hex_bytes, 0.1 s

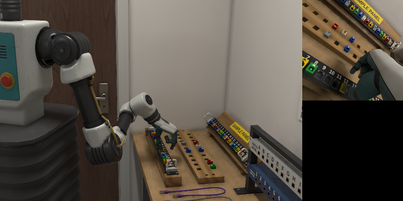R 69 606 1392, 0 100 0, 99 0 16, 16, tips 15 25 124, 15 69 126, 6 44 74, -10 40 66, -22 39 59. Base. Camera 677, 0 28 96, 100 -1 0

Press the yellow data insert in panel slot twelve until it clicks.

7F87EC832800800800D42800800800800800800800800800800800800800800800800800800
